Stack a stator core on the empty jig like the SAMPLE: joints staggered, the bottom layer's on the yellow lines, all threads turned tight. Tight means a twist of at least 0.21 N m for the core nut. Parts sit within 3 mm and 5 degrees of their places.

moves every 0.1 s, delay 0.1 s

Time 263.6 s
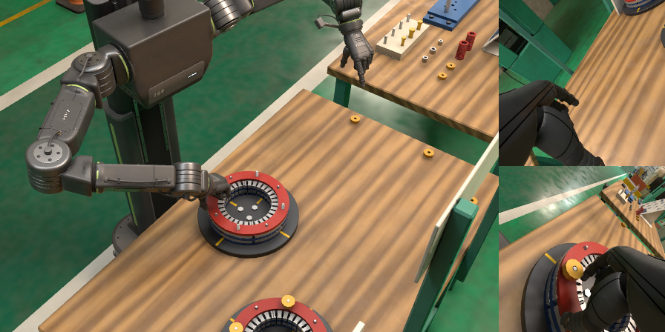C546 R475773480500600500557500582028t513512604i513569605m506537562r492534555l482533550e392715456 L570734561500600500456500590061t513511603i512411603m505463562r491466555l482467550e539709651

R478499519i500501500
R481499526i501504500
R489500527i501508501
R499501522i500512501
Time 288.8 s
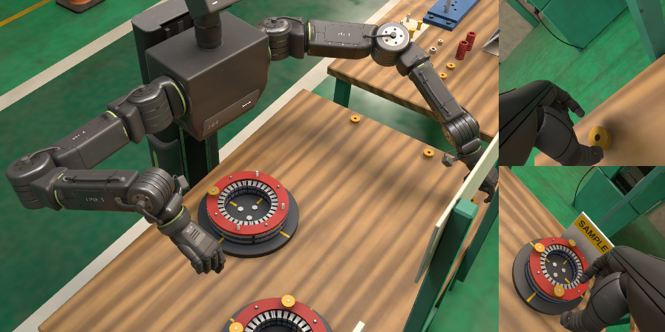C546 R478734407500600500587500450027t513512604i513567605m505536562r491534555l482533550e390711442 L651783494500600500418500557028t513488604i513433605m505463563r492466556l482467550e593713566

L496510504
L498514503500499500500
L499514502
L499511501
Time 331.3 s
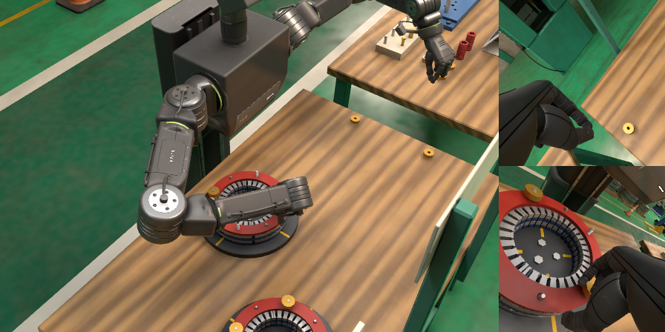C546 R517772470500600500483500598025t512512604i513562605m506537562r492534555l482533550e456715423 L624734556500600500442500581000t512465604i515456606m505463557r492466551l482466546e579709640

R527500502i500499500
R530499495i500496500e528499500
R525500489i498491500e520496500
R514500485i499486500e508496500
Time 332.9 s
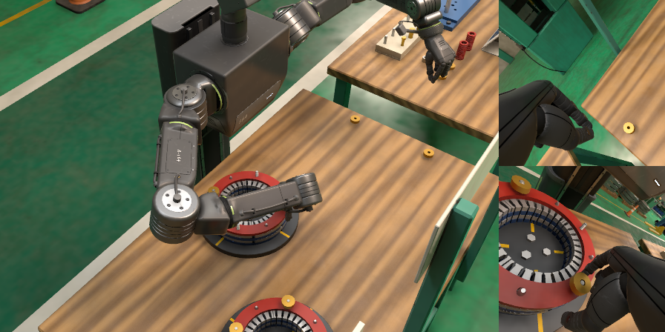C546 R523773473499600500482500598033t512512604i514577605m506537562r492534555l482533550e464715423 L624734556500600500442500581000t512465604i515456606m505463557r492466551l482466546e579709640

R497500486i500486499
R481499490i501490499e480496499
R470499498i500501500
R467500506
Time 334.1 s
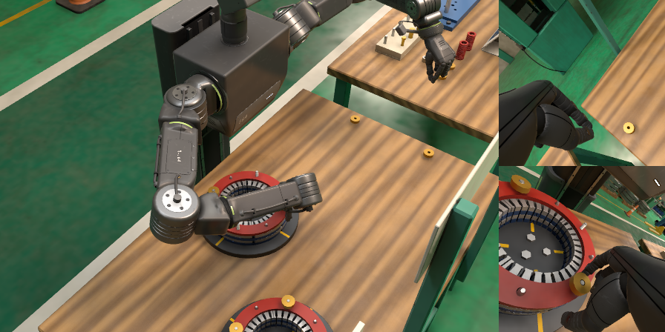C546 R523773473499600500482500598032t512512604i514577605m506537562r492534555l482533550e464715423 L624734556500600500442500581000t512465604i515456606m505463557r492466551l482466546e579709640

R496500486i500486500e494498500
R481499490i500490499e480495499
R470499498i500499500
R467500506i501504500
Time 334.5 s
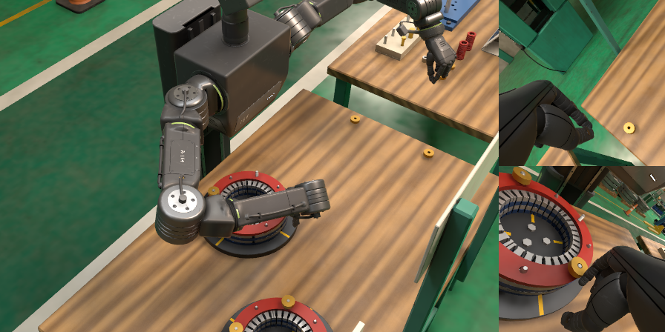C546 R525773468500600500483500598024t512512604i512561605m506537562r492534555l482533550e464715423 L625734556500600500442500581000t512465604i515456606m505463557r492466551l482466546e579709640

R473501512i500510501
R484501515i500513502
R502501514i500513501
R515500510i500504500
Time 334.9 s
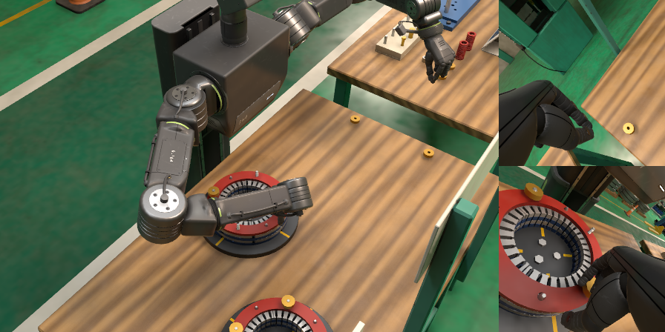C546 R517773471500600499483501598026t512512604i513565605m506537562r492534555l482533550e456715423 L624734556500600500442500581000t512465604i515456606m505463557r492466551l482466546e579709640

R516500505i500499500
hold
Ri498494500
Ri498492500
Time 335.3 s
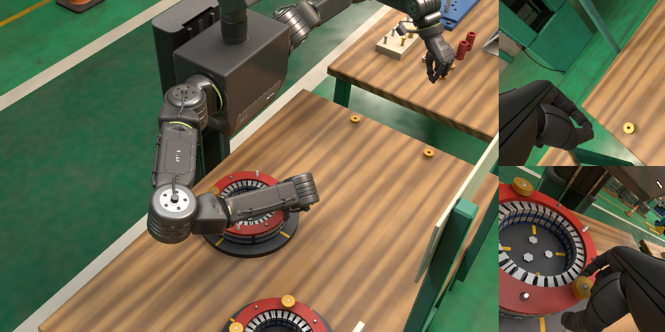C546 R521773473499600500482500598030t512512604i514573605m506537562r492534555l482533550e461715423 L624734556500600500442500581000t512465604i515456606m505463557r492466551l482466546e579709640

R501499499i498490499
Ri499489499
Ri499488499
Ri500487499
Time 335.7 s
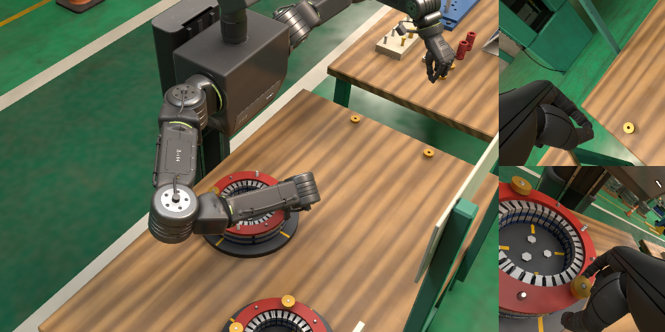C546 R521773474500600500482500598030t512512604i512572605m506537562r492534555l482533550e462715423 L624734556500600500442500581000t512465604i515456606m505463557r492466551l482466546e579709640

Ri500487499
Ri501486499
R508500495i501485499
R518500492i501484499
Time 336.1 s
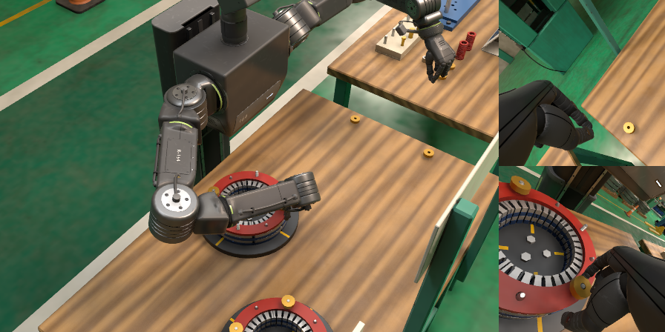C546 R521773474500600500482500598030t512512604i512572605m506537562r492534555l482533550e462715423 L624734556500600500442500581000t512465604i515456606m505463557r492466551l482466546e579709640

R521500487i501483499
R516500483i501480499
R500500484
R484499489i501497500
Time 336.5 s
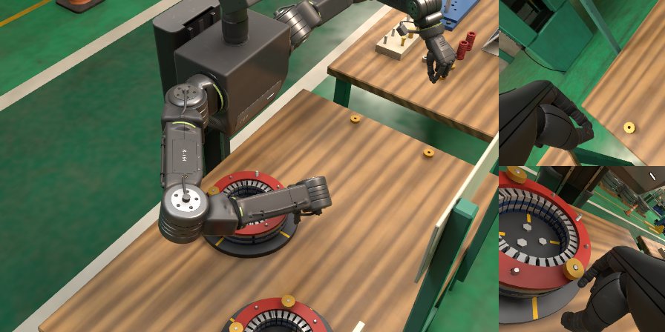C546 R527773470499600500482500598022t512512604i513557605m506537562r492534555l482533550e466715423 L625734556500600500442500581000t512465604i515456606m505463557r492466551l482466546e579709640

R473499497i500509501e474497499
R468499504i500511501e471497500
R473500510i499511501e477497500
R481501514i499514501
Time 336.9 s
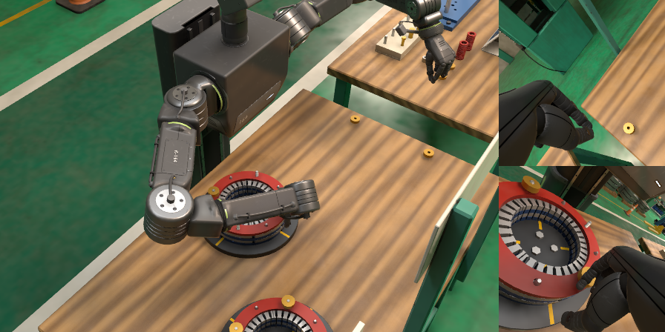C546 R521773468500600499483501598021t512512604i513555604m506537562r492534555l482533550e459715423 L624734556500600500442500581000t512465604i515456606m505463557r492466551l482466546e579709640

R497501515i499514500
R513500512
R522500506i500501500
R525499501i500497500
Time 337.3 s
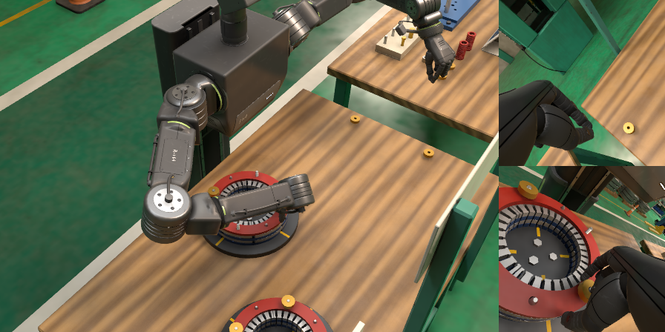C546 R518773473500600499482501598029t512512604i513571605m506537562r492534555l482533550e458715423 L624734556500600500442500581000t512465604i515456606m505463557r492466551l482466546e579709640

R523500495i499493500
R519500490i499489500
R510500486i500488500
R501500486i501488500
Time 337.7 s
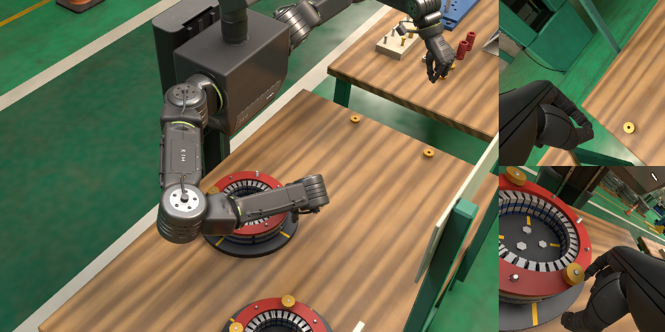C546 R526773472499600500482500598031t512512604i512573605m506537562r492534555l482533550e466715423 L625734556500600500442500581000t512465604i515456606m505463557r492466551l482466546e579709640

R491499488i501496500
R484499492i500501500
R479499497i500504500
R475500502i501506501
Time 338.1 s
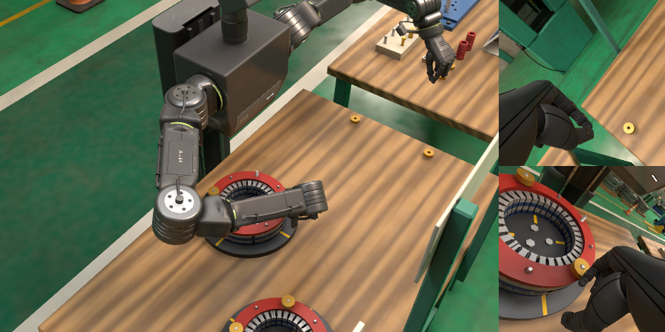C546 R525773468500600500483500598025t512512604i512561605m506537562r492534555l482533550e463715423 L624734556500600500442500581000t512465604i515456606m505463557r492466551l482466546e579709640

R475501508i501509501e481497500
R478501513i501511501
R487501515i500513501
R497500515i499511501
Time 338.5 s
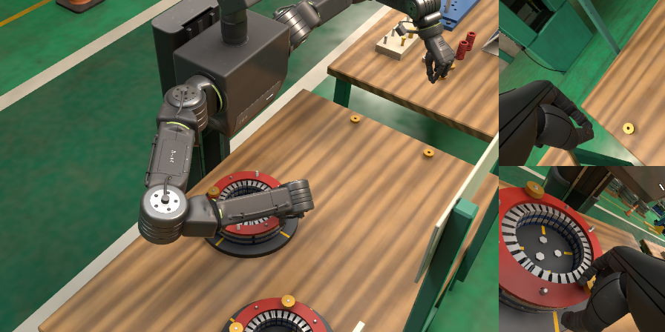C546 R517773470500600500483500598027t512512604i513566605m506537562r492534555l482533550e457715423 L624734556500600500442500581000t512465604i515456606m505463557r492466551l482466546e579709640

R507500511i499500500
R514500508i499496500
R519500503
R522500499i500496500
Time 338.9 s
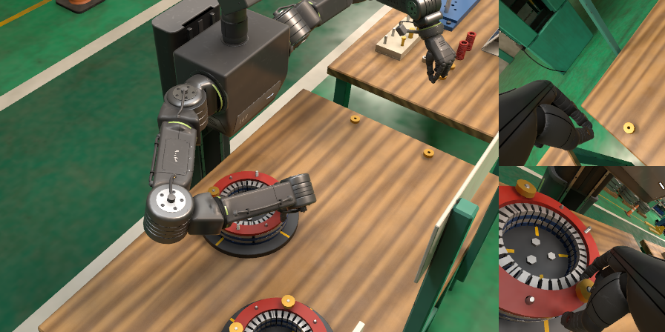C546 R519774473499600499482500598029t512512604i514570606m506537562r492534555l482533550e459715423 L624734556500600500442500581000t512465604i515456606m505463557r492466551l482466546e579709640

R523500493
R520500489i498491499
R512500486i499488499
R501499486i500488499
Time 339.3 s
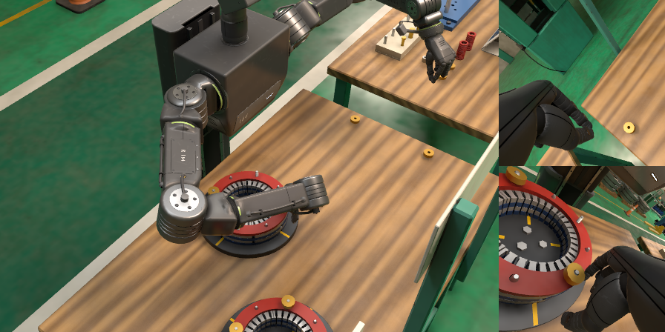C546 R526774472499600500482500598029t512512604i512570605m506537562r492534555l482533550e466715423 L625734556500600500442500581000t512465604i515456606m505463557r492466551l482466546e579709640

R491499488i501493500
R483499492i501501500
R479499497i500504501
R476500502i500507501
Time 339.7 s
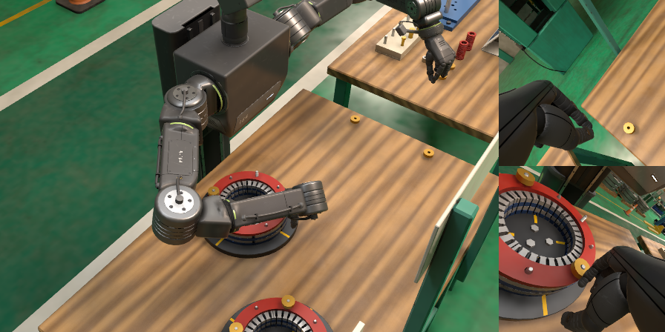C546 R524773468500600500483500598024t512512604i512560604m506537562r492534555l482533550e463715423 L624734556500600500442500581000t512465604i515456606m505463557r492466551l482466546e579709640

R476501508i500510501e481498500
R478501513i501513501e488499501
R487501515i500514501e496498500
R497500515i500512500
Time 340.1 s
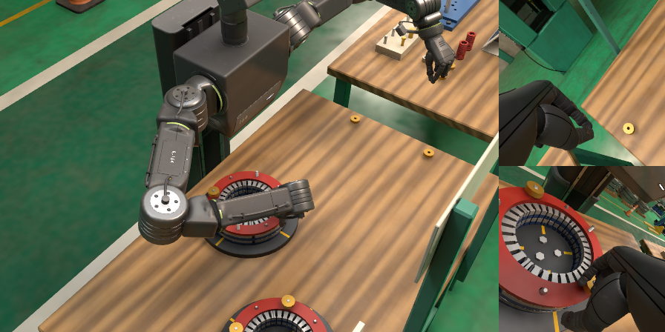C546 R517773470500600500483500598027t512512604i513566605m506537562r492534555l482533550e457715423 L624734555500600500442500581000t512465604i515456606m505463557r492466551l482466546e579709640

R507500511i500501500
R514500508i499496500
R512500509
R506500513i499495500
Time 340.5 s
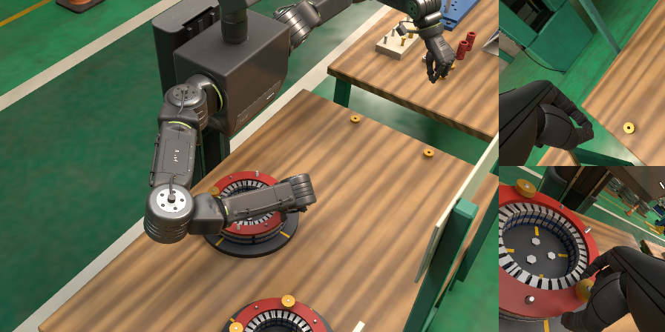C546 R520774473500600499482500598030t512512604i513572605m506537562r492534555l482533550e459715423 L624734556500600500442500581000t512465604i515456606m505463557r492466551l482466546e579709640

R501500514500489499500i500494500
R498500511500474500500i500495500e530493501
R498500507500461500500i500499500e543483504 Le500499499
R498500503500455500500e549472507
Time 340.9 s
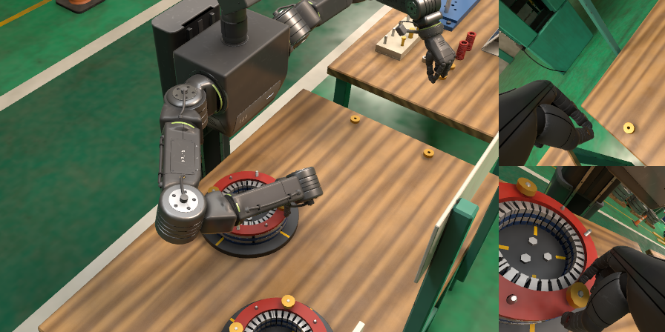C546 R521774477500600499473501596027t512512604i513566605m506537562r492534555l482533550e465715423 L624734556500600500442500581000t512465604i515456606m505463557r492466551l482466546e579709640

R499500501500463500500i500501500e541475508
R499499500500477500500
hold
hold
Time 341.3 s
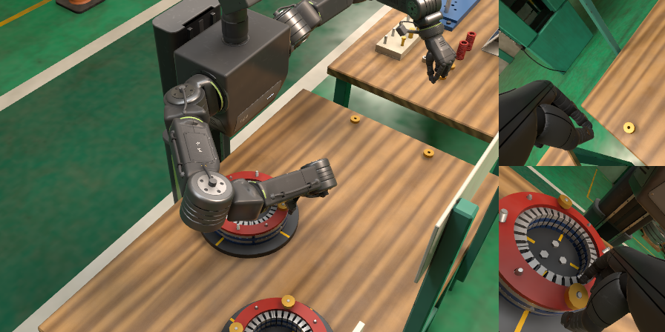C546 R521774478500600500436501577027t512512604i512566605m506537562r492534555l482533550e478707425 L625734556500600500442500581000t512465604i515456606m505463557r492466551l482466546e579709640

hold
hold
R499500500500501500500t500504500i500496500
R499500500500506500500t500505500i500495500e498494500
R499500500500511500500i500495500e495490500
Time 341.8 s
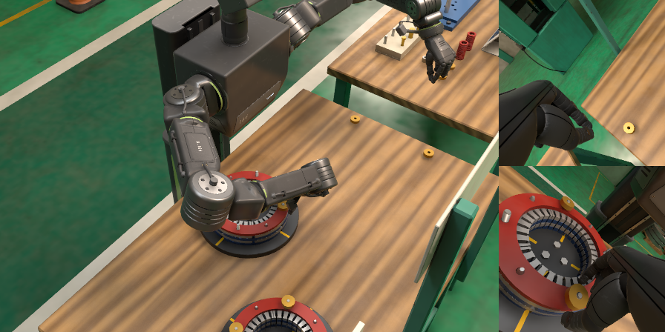C546 R520774478500600500434501575027t512512604i512566605m506537562r492534555l482533550e479707425 L624734556500600500442500581000t512465604i515456606m505463557r492466551l482466546e579709640

R499499500500515500500t500504500i500495500
R499499500500515500500t500504500i500495500
Rt500504500i500495500
R499500499t500504500i500495500
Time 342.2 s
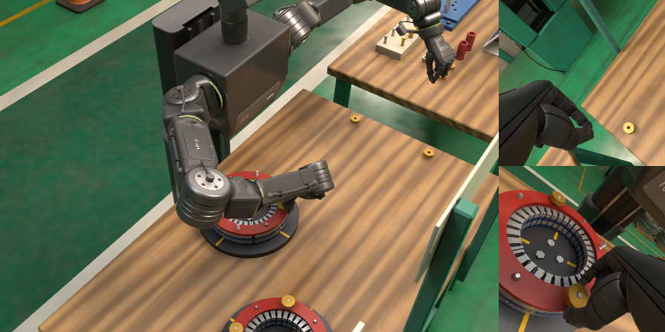C546 R521774478500600499444500583017t512518604i513559605m506537562r492534555l482533550e477705425 L624734556500600500442500581000t512465604i515456606m505463557r492466551l482466546e579709640

Rt501500500i500498500
Rt501513497i502486496m500500499r500500499l500500499
Rt503524492i505474490m500500497r500500497l500500498
Rt504530488i506468485l501500498
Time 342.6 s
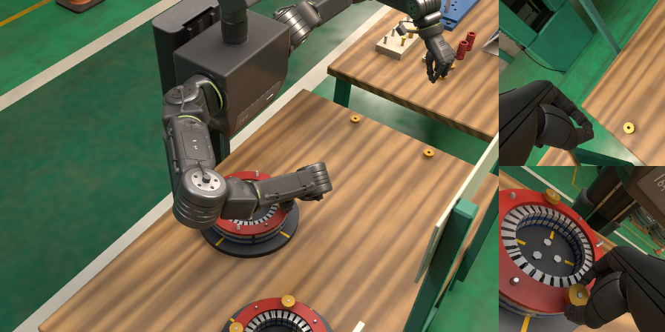C546 R521774478500600500448500585014t512521604i512557606m506537562r492534555l482533550e476705425 L624734556500600500442500581000t512465604i515456606m505463557r492466551l482466546e579709640

Rt503529488i506469485m500500497r500500498l501501498
R499499500500503500500t503530488i506468485m500500497r500500498l501501498
R499500500500511500500r500500498
R499500500500519500500m500500497r500500498l500500498
R499500499500525500500
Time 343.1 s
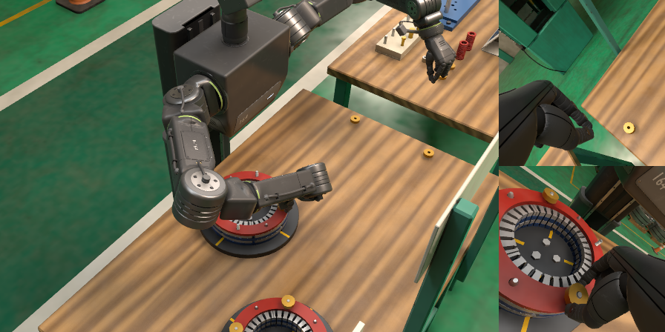C546 R521774478500600500449500586012t513522604i513556605m506537557r492534551l482534547e475705425 L625734556500600500442500581000t512465604i515456606m505463557r492466551l482466546e579709640

R499500499500527499500t504530487m500500498r500500498l500500498
R499500500500528499500t506530487m500500498r500501498
R500500500500528499500
R500499500500528500500
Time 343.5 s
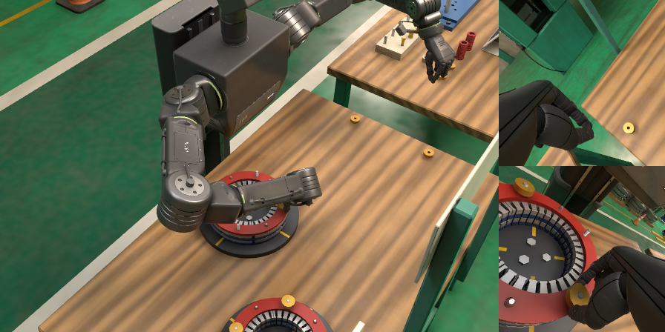C546 R520774478500600500478500597011t508523604i514556606m506537554r492534549l482534544e467706424 L624734556500600500442500581000t512465604i515456606m505463557r492466551l482466546e579709640

R500499500500527500500t510530487m500501499r500501499l500501499
R500499500500523500500e480499500
R500500500500519499500
R500500499500515499500t512530487r499501499
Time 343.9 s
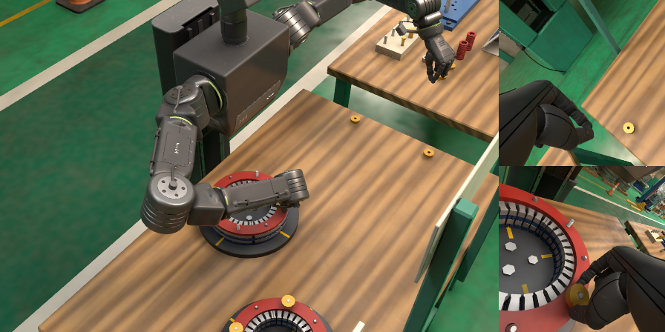C546 R520774478499600500504500600012t508523604i515556606m506538553r492535548l482534543e459707423 L624734556500600500442500581000t512465604i515456606m505463557r492466551l482466546e579709640

R500500499500514499500
R500499499500513500500
R500499499500513500500
R499500499500513500500
